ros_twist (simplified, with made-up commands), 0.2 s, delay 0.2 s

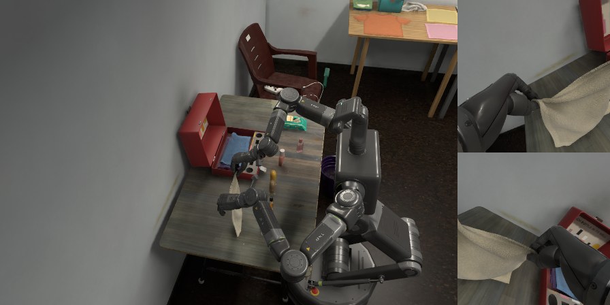R 545 9 920, 21 17 -96, 98 -4 21, 0, tips 17 41 125, 22 54 126, 4 47 125, -13 47 122, -27 49 110. L 547 212 921, 21 -17 -96, -98 -3 -21, 0, tips 15 -40 125, 21 -51 126, 9 -51 126, -13 -47 122, -28 -49 109. Base. Camera 248 1167 2257, 19 -68 -71, -97 -23 -4

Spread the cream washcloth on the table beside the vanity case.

right_twist: {linear: {x: 0.058, y: 0.000, z: -0.054}, angular: {x: 0.02, y: -0.07, z: 0.00}}
right_gripper: {position: 0.000}
right_thumb: {thumb_x: 0.000, thumb_y: 0.000, thumb_z: 0.000}
right_index: {index_x: 0.000, index_y: 0.000, index_z: 0.000}
right_middle: {middle_x: 0.000, middle_y: 0.000, middle_z: 0.000}
right_ring: {ring_x: 0.000, ring_y: 0.000, ring_z: 0.000}
right_little: {little_x: 0.000, little_y: 0.000, little_z: 0.000}
left_twist: {linear: {x: 0.058, y: -0.003, z: -0.056}, angular: {x: 0.03, y: -0.04, z: 0.02}}
left_gripper: {position: 0.000}
left_thumb: {thumb_x: 0.000, thumb_y: 0.000, thumb_z: 0.000}
left_index: {index_x: 0.000, index_y: 0.000, index_z: 0.000}
left_middle: {middle_x: 0.000, middle_y: 0.000, middle_z: 0.000}
left_ring: {ring_x: 0.000, ring_y: 0.000, ring_z: 0.000}
left_little: {little_x: 0.000, little_y: 0.000, little_z: 0.000}
cmd_vel: {linear: {x: 0.000, y: 0.000}, angular: {z: 0.00}}
